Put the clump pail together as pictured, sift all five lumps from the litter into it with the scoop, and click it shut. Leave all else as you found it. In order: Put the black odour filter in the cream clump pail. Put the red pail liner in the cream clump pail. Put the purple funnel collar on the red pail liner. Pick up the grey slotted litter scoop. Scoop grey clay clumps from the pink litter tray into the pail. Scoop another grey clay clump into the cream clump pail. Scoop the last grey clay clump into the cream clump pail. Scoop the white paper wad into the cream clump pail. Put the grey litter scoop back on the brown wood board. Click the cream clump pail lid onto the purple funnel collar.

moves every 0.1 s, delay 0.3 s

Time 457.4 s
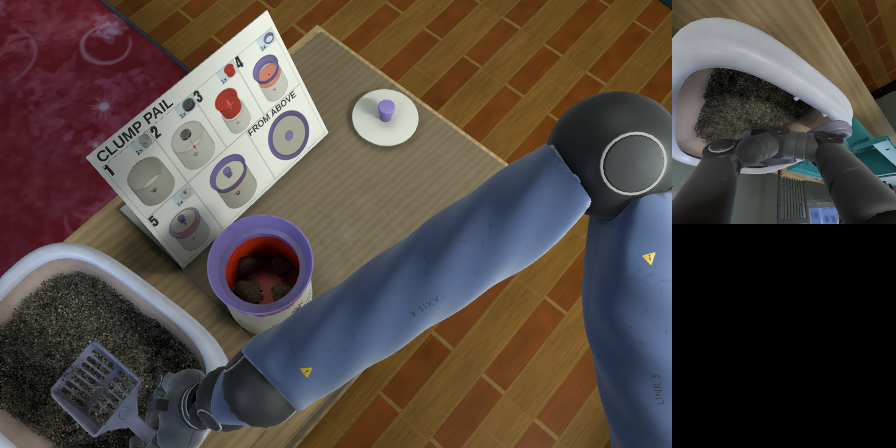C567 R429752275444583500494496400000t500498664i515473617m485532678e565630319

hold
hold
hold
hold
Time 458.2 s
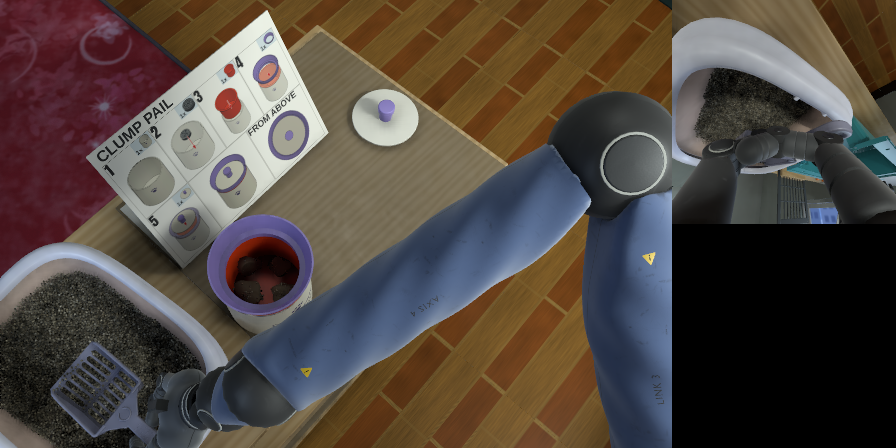C567 R429752275444583500494496400000t500498664i515473617m485532678e565630319

hold
hold
hold
hold
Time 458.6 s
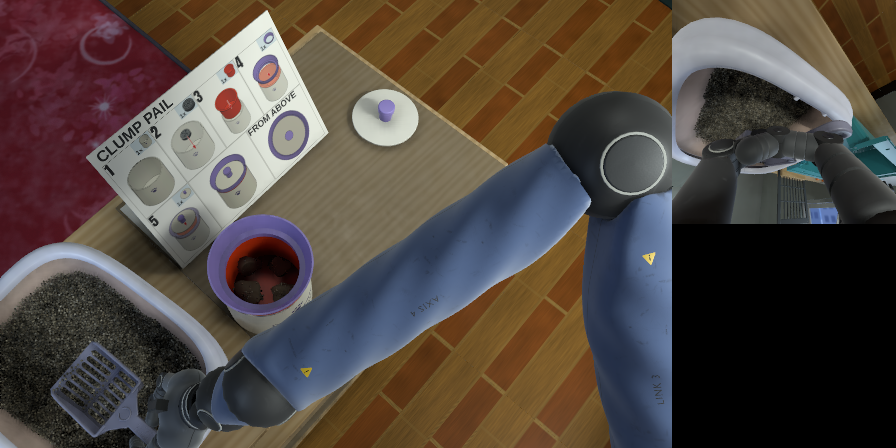C567 R429752275444583500494496400000t500498664i515473617m485532678e565630319

hold
hold
hold
hold
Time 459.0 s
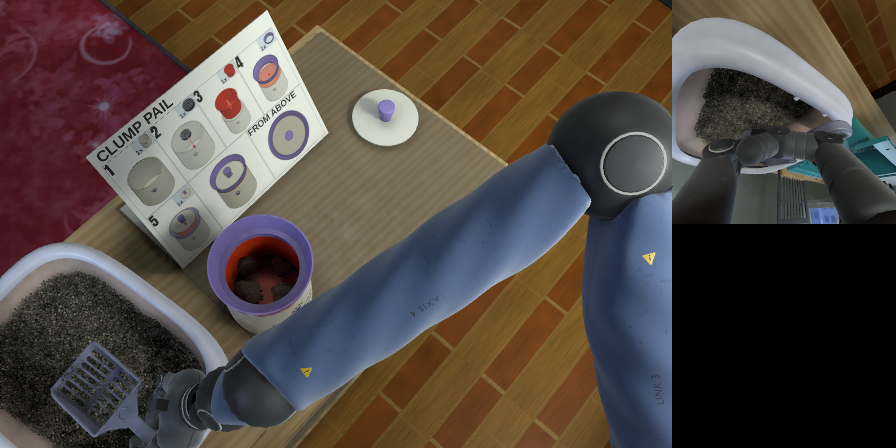C567 R429752275444583500494496400000t500498664i515473617m485532678e565630319

hold
hold
hold
hold
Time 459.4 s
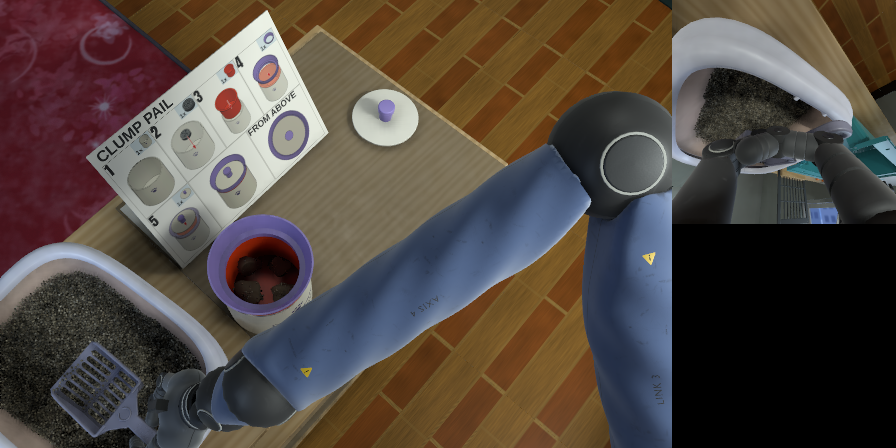C567 R429752275444583500494496400000t500498664i515473617m485532678e565630319

hold
hold
hold
hold
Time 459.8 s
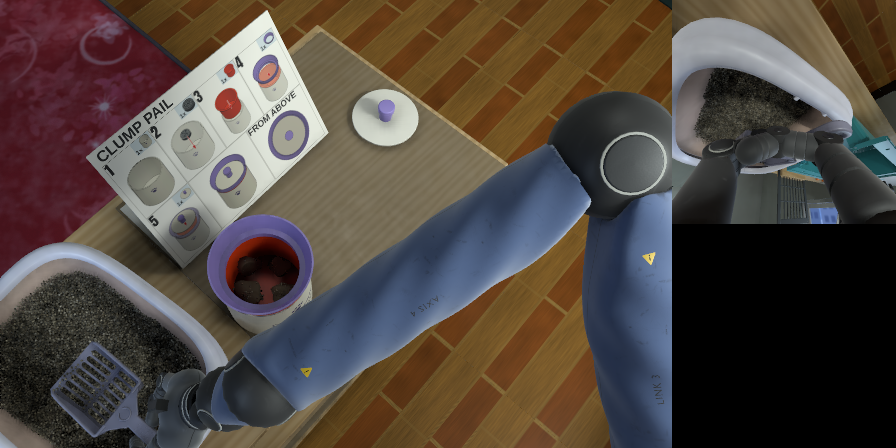C567 R429752275444583500494496400000t500498664i515473617m485532678e565630319

hold
hold
hold
hold
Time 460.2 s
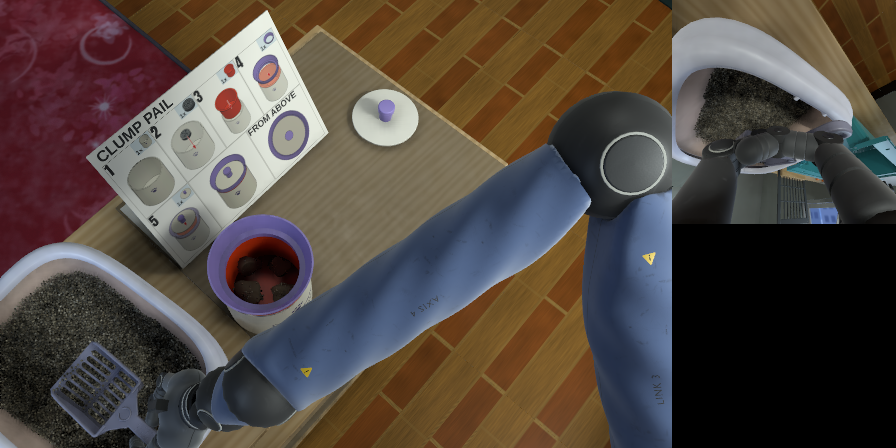C567 R429752275444583500494496400000t500498664i515473617m485532678e565630319

hold
hold
hold
hold
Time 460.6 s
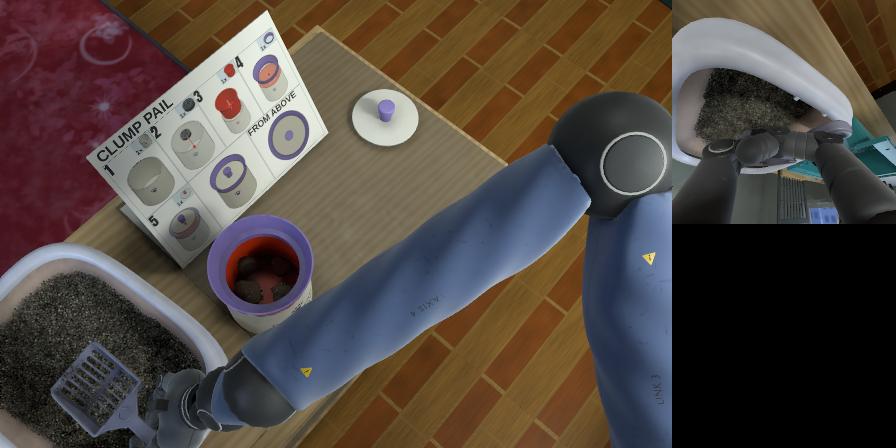C567 R429752275444583500494496400000t500498664i515473617m485532678e565630319

hold
hold
hold
hold
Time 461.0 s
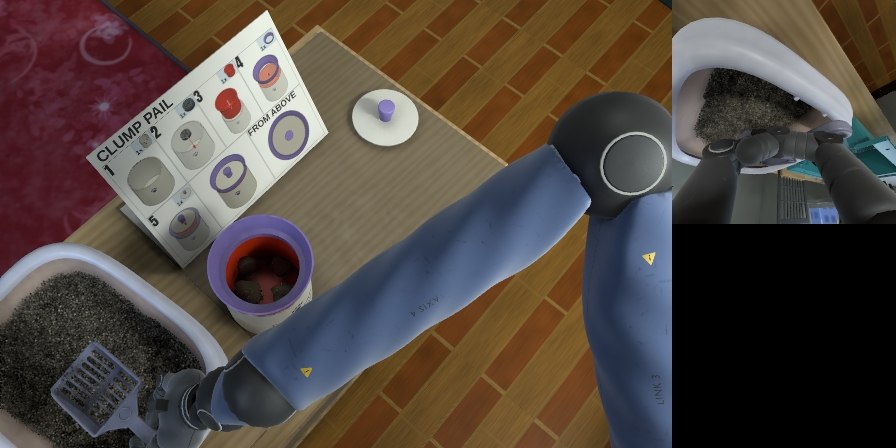C567 R429752275444583500494496400000t500498664i515473617m485532678e565630319

hold
hold
hold
hold
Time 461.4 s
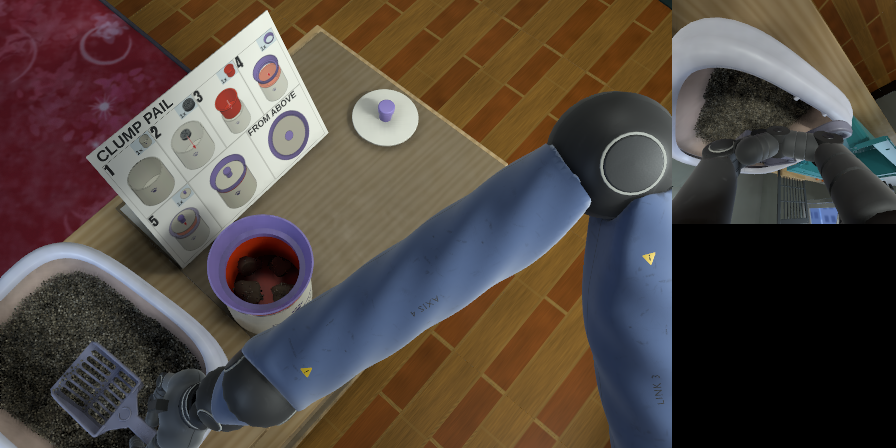C567 R429752275444583500494496400000t500498664i515473617m485532678e565630319

hold
hold
hold
hold
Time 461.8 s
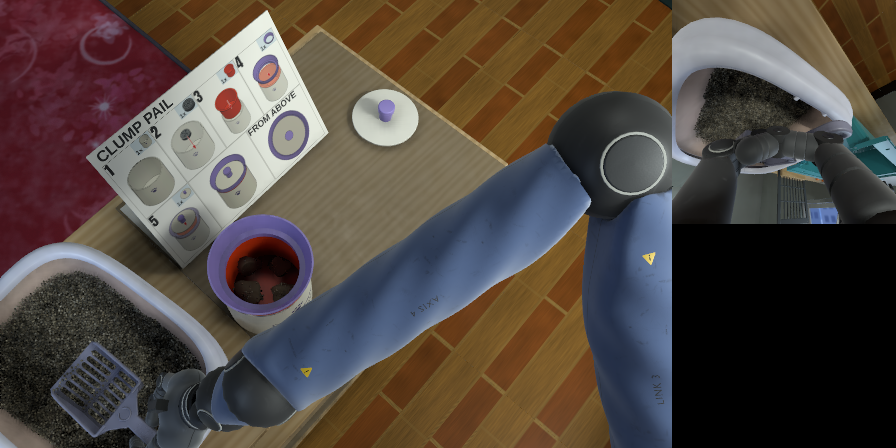C567 R429752275444583500494496400000t500498664i515473617m485532678e565630319

hold
hold
hold
hold
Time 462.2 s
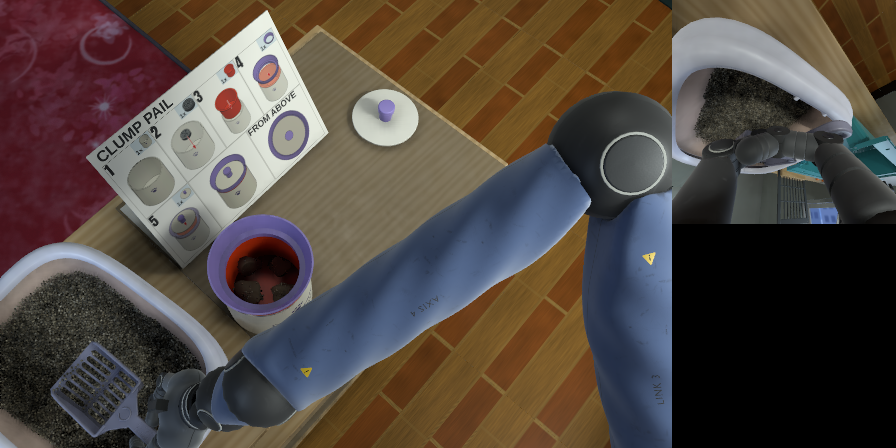C567 R429752275444583500494496400000t500498664i515473617m485532678e565630319

hold
hold
hold
hold
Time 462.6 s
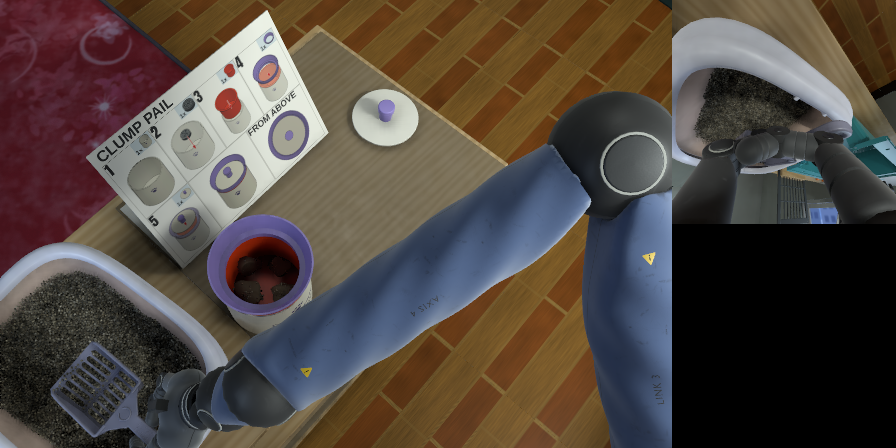C567 R429752275444583500494496400000t500498664i515473617m485532678e565630319

hold
hold
hold
hold
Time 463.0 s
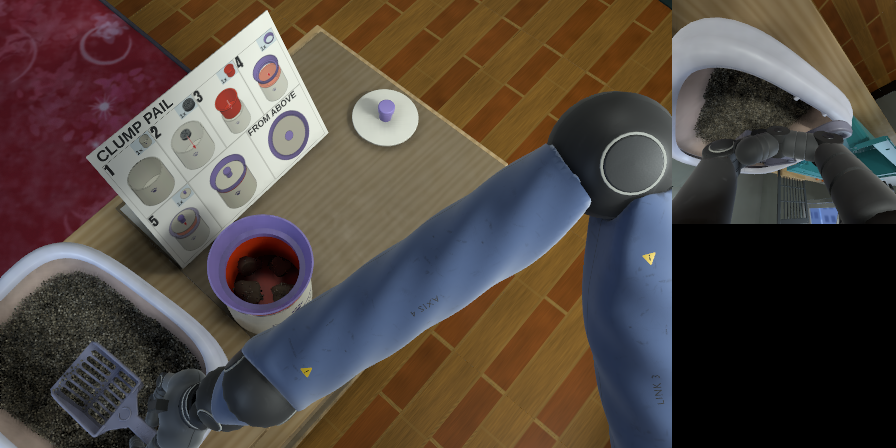C567 R429752275444583500494496400000t500498664i515473617m485532678e565630319

hold
hold
hold
hold
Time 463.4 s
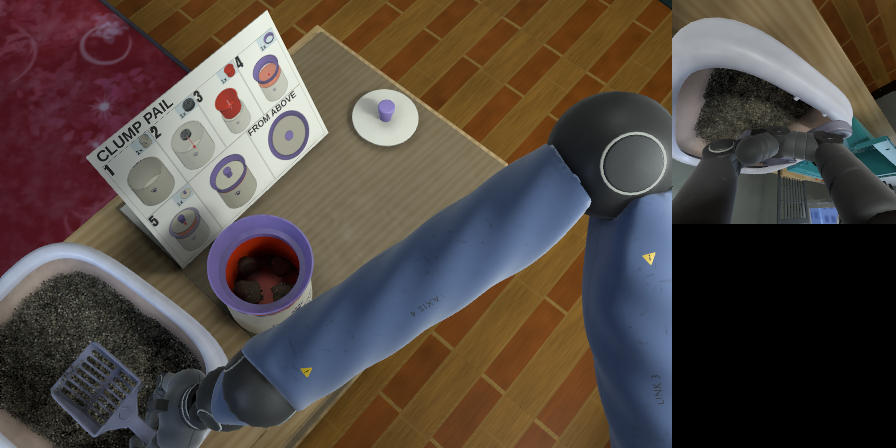C567 R429752275444583500494496400000t500498664i515473617m485532678e565630319

hold
hold
hold
hold
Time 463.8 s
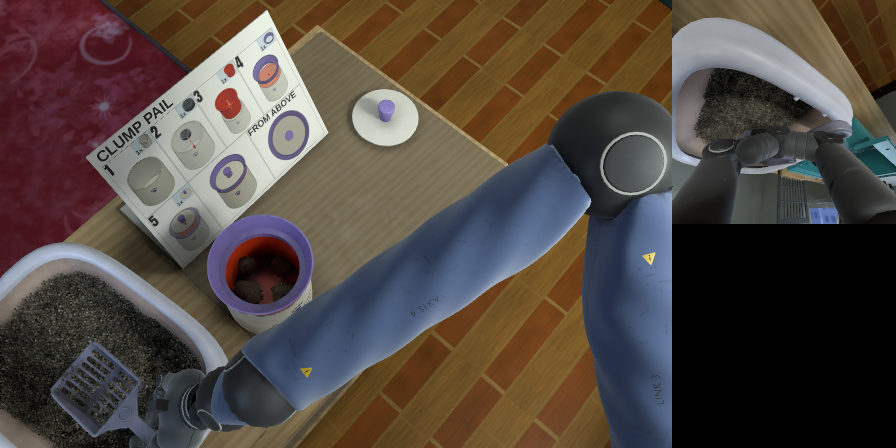C567 R429752275444583500494496400000t500498664i515473617m485532678e565630319

hold
hold
hold
hold
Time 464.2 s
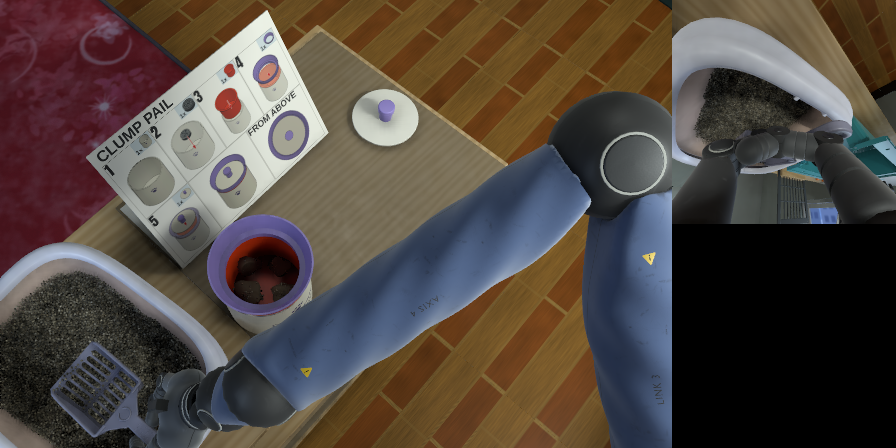C567 R429752275444583500494496400000t500498664i515473617m485532678e565630319

hold
hold
hold
hold
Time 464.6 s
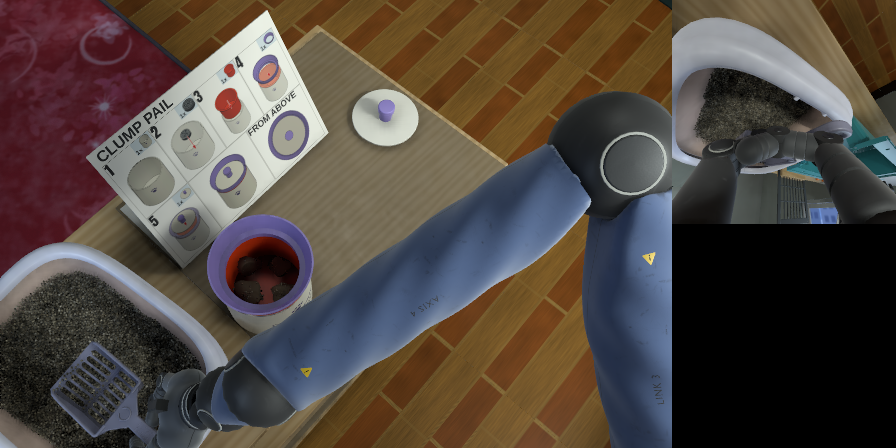C567 R429752275444583500494496400000t500498664i515473617m485532678e565630319

hold
hold
hold
hold
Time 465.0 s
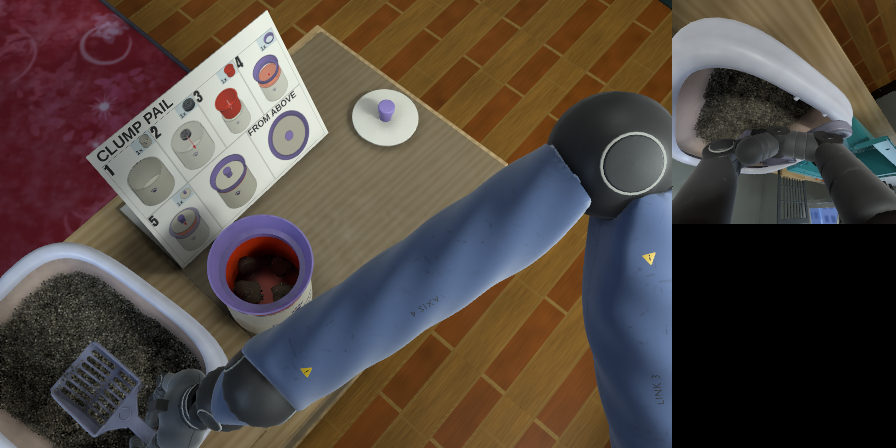C567 R429752275444583500494496400000t500498664i515473617m485532678e565630319

hold
hold
hold
hold
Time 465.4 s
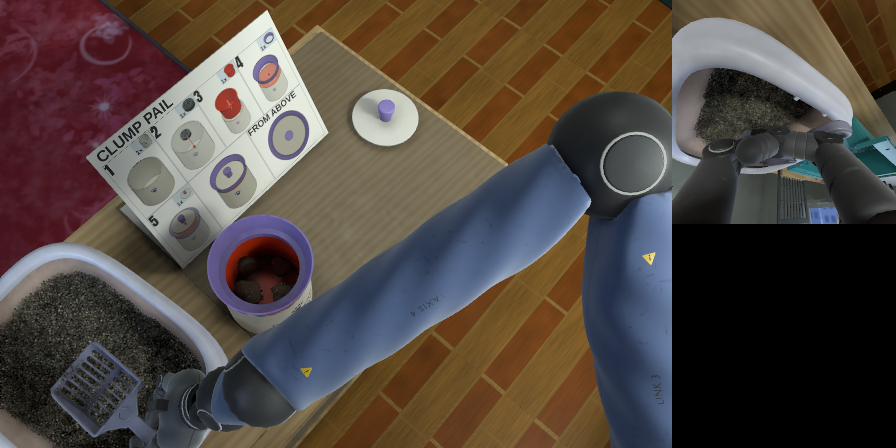C567 R429752275444583500494496400000t500498664i515473617m485532678e565630319

hold
hold
hold
hold
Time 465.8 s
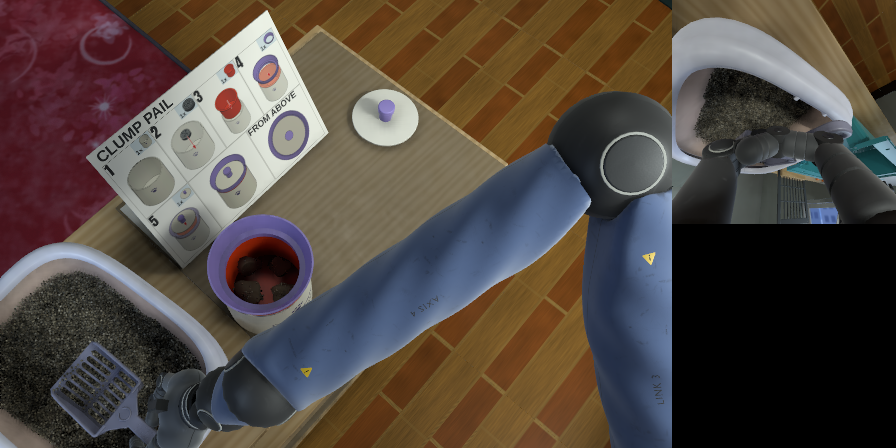C567 R429752275444583500494496400000t500498664i515473617m485532678e565630319

hold
hold
hold
hold
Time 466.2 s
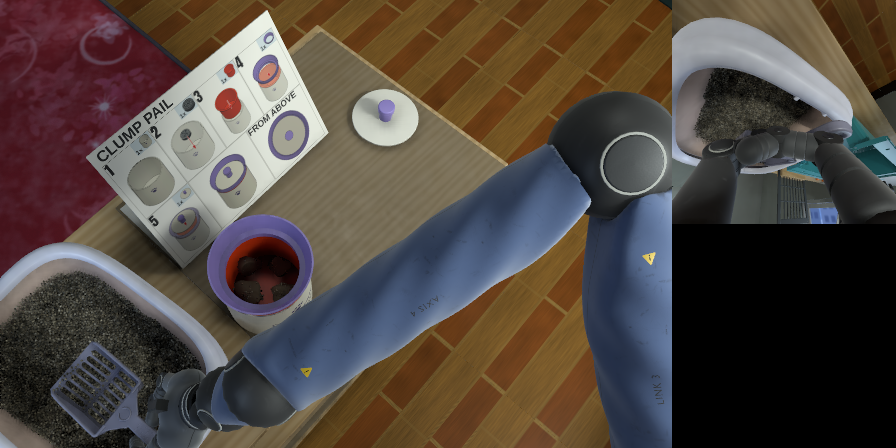C567 R429752275444583500494496400000t500498664i515473617m485532678e565630319

hold
hold
hold
hold
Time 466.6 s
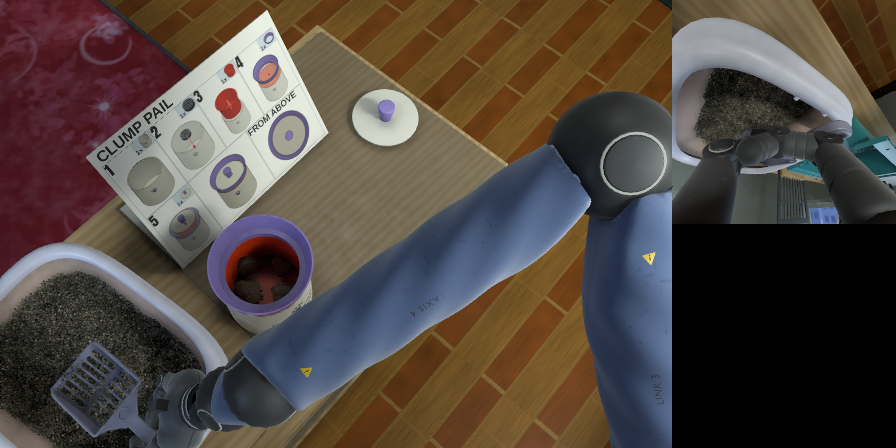C567 R429752275444583500494496400000t500498664i515473617m485532678e565630319

hold
hold
hold
hold
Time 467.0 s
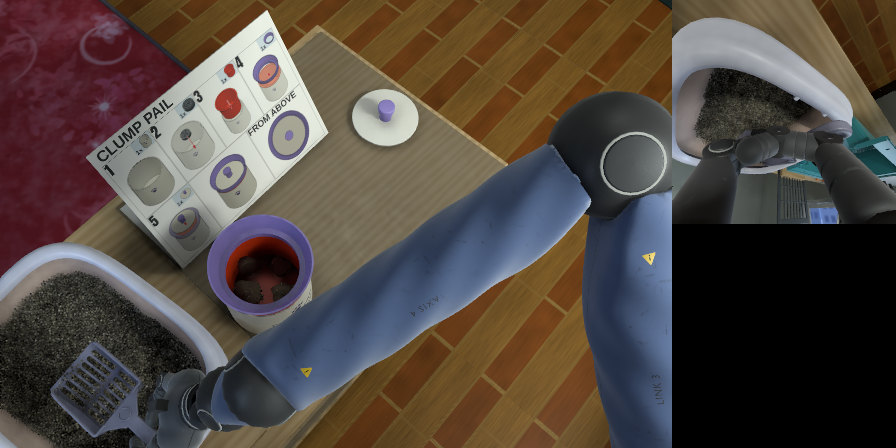C567 R429752275444583500494496400000t500498664i515473617m485532678e565630319

hold
hold
hold
hold
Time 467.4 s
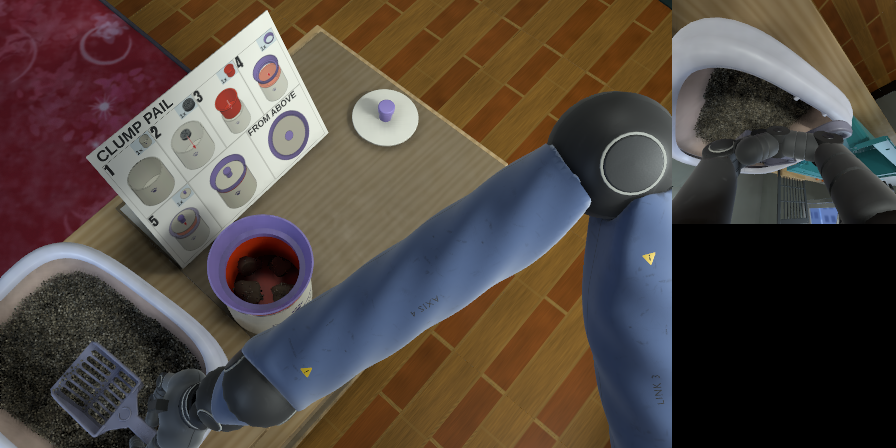C567 R429752275444583500494496400000t500498664i515473617m485532678e565630319

hold
hold
hold
hold
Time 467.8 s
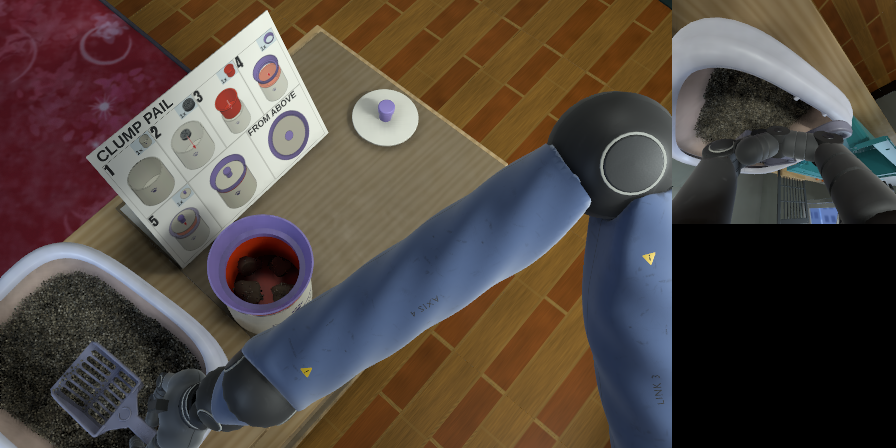C567 R429752275444583500494496400000t500498664i515473617m485532678e565630319

R489493505496499494500
R478488511492499487500
R472485513490498484500e474501492
R472486512489498484500e469502489
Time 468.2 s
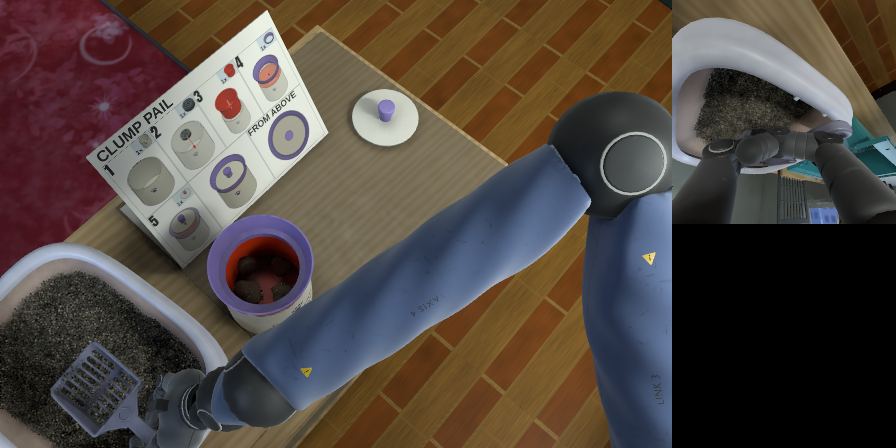C567 R428751276447585498494494400000t500498664i515473617m485532678e564630319

R474485513490498484500
R474486513490498484500
R473486512490498485500
R473487513490499485500
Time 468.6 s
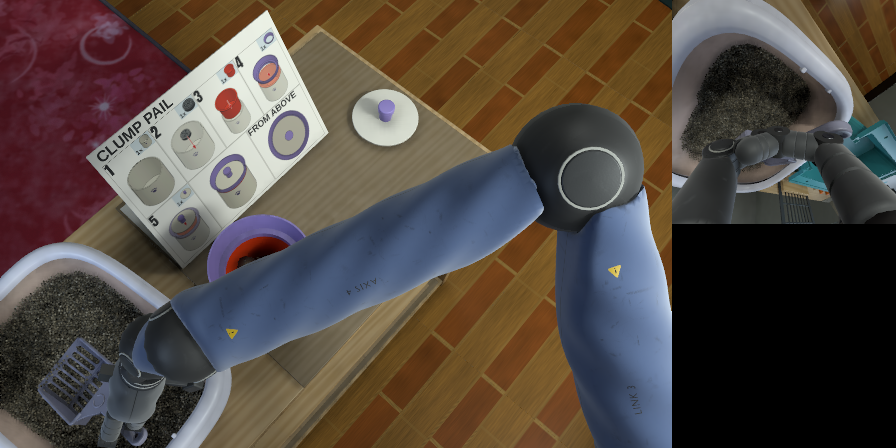C567 R418747281465592484494481402000t500498664i515473617m485532678e555630316

R474486513490499485500
R474488512490498484500
R475489511491498485500
R475490510492498486500e436513451
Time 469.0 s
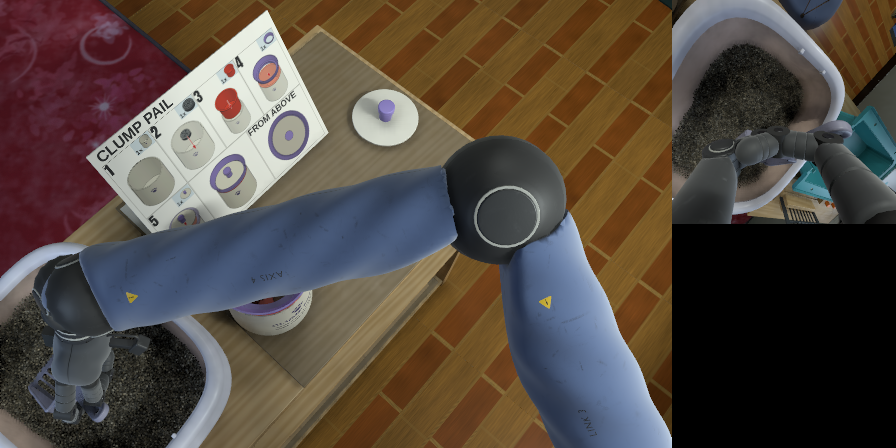C567 R408741287486594469490468406000t500498664i515473617m485532678e537632309

R479495509493499489500e444517457
R484503508495499491500
R490516506
R495528503501499500500
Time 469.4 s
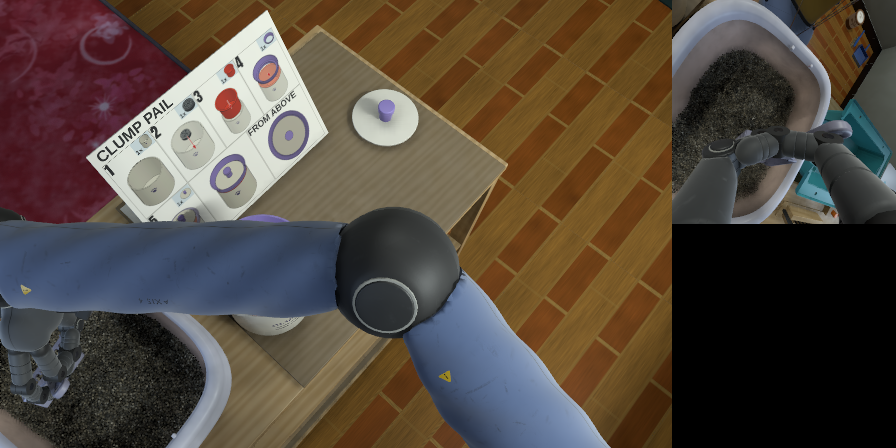C567 R397737293507589455484456411000t500498664i515473617m485532678e507638289

R500533501503500504500
R502531500504500506500
R503527499505500508500
R503524498505500509500
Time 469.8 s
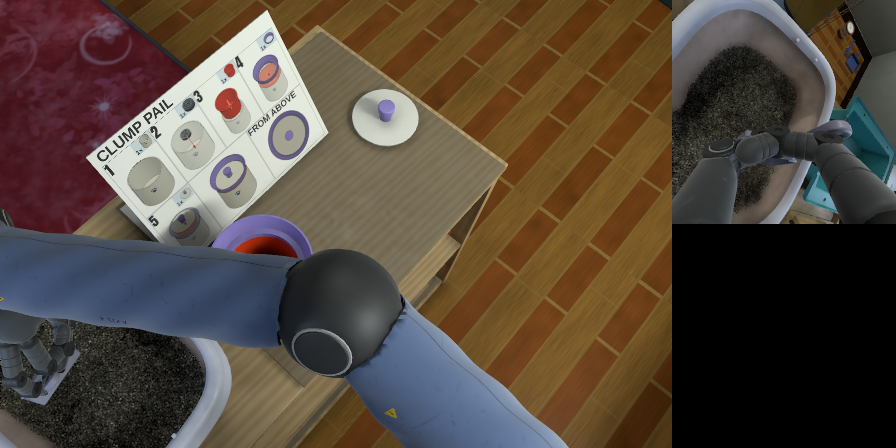C567 R394745295510588454484455412000t500498664i515473617m485532678e500644286

R502523499506501509500
R502523499506501509500
R502524498507500511500
R502523499508500514500
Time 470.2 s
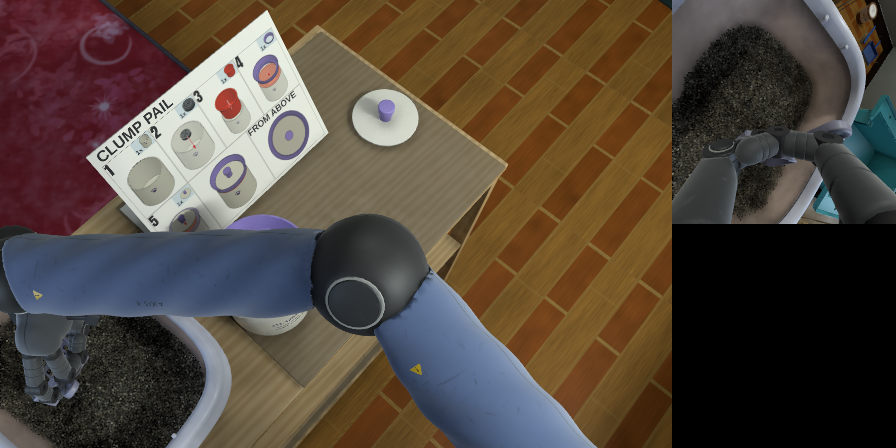C567 R395758295500592461489461409000t500498664i515473617m485532678e509647298

R500522501509501515500
R498520502508501514500e522507521
R496518503508500513500
R493515505507500513500
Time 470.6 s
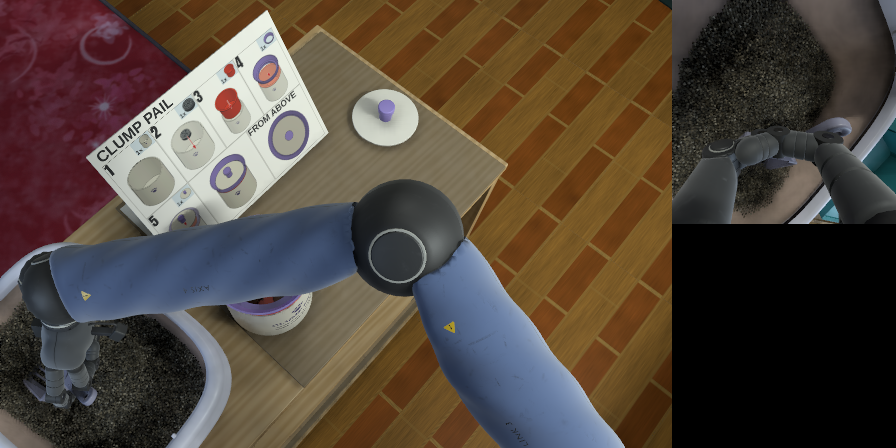C567 R395767295486594469494468405000t500498664i515473617m485532678e517649307

R495512504508501514500
R499509501509501515500
R502507499510500516500
R502508499510500516500e518505514
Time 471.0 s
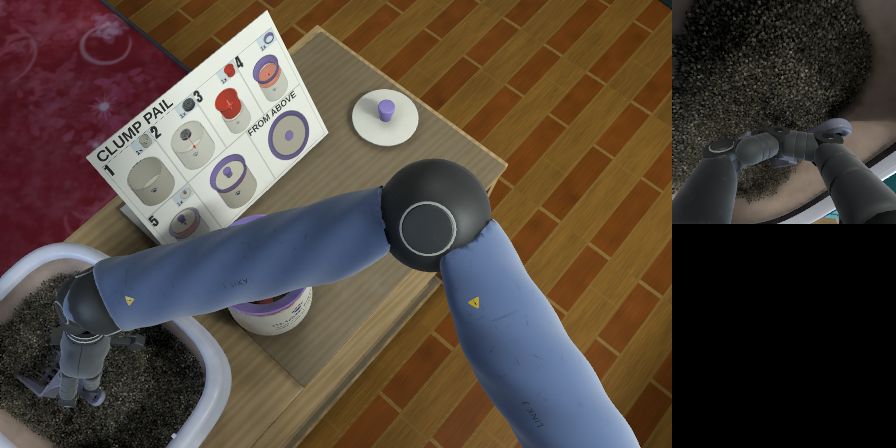C567 R393776297466592481500480402000t500498664i515473617m485532678e527652315

R501510499510501517500i500503505
R500510499510501517500i500504507e516518518
R499509500510500517500i500505509e515525520
R497505503510500517500i500505507
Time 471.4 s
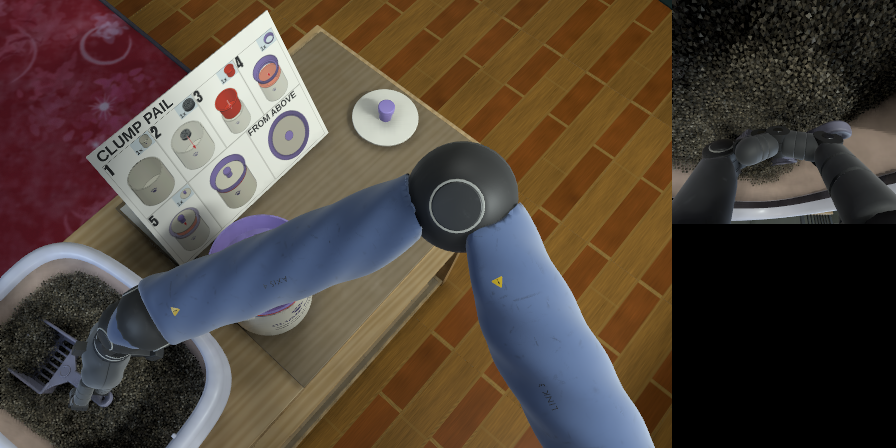C567 R393779298449586492502493400000t500498664i515473617m485532678e533652319

R498497501508501514500i500503503e513522516
R502488499505502509500i500500498e516520516
R508481496503502505500e517509512
R513476495501502501500e514494504
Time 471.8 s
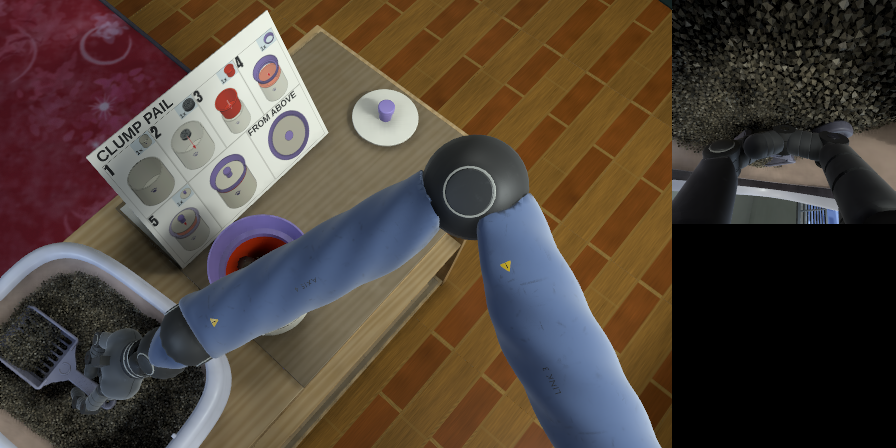C567 R392782299430571505502508400000t500498664i515478624m485533678e540661327

R516473490499502499500e513484499
R519473489498503498500e513481497
R521475487498502497500i500496495e514480497
R523475485498502497500i500494493e515480496
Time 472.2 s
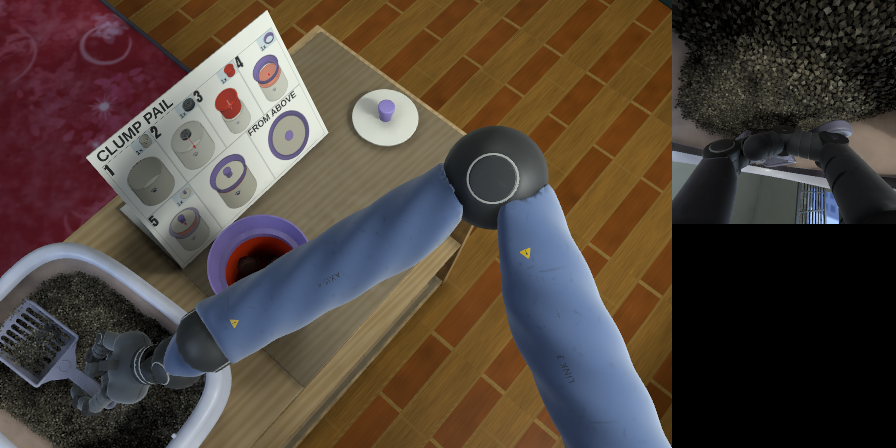C567 R396773297428569508498510401000t500498664i515477622m485532678e547659329

R524475485498502497500e515480496
R524476485498502496500i500496494e516480496
R525477483i500498497e516480495
R526480481499501497500i500501500e516482495
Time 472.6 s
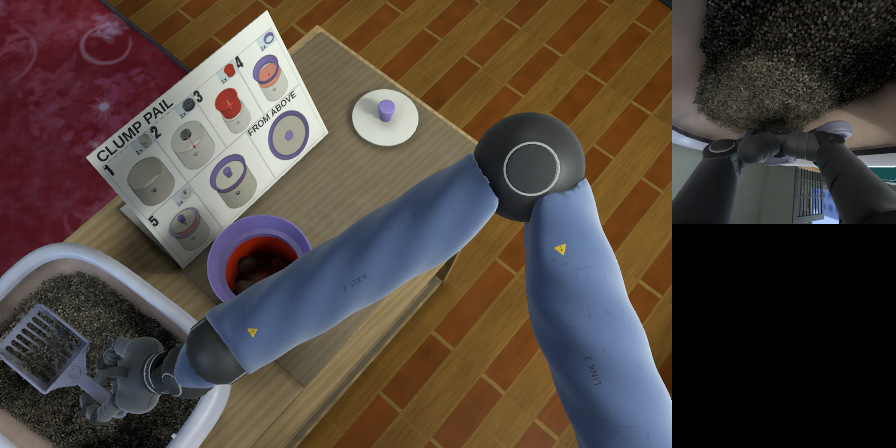C567 R406763292430571509495507400000t500498664i515473617m485532678e554650327

R527484480499501497500e515484496
R527487479e515487498
R528490478499500498500e515489498
R528491478e515489498
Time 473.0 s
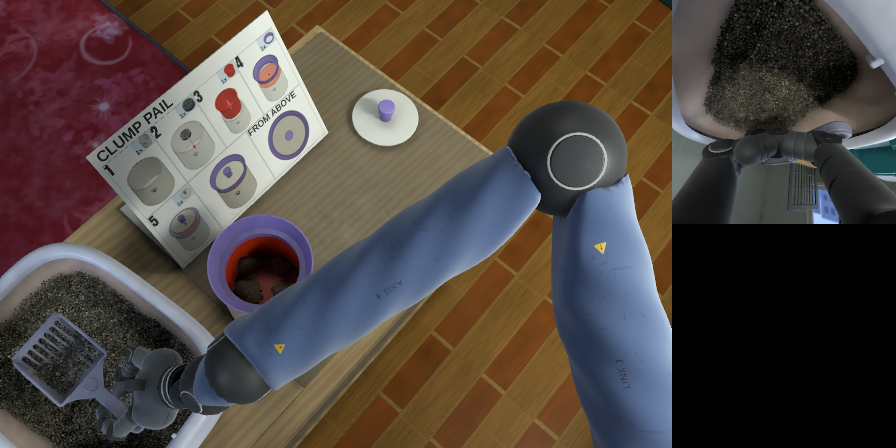C567 R415755286433573508493505400000t500498664i515473617m485532678e559643326

R521494483e511493499
Re505498500
hold
R499500499
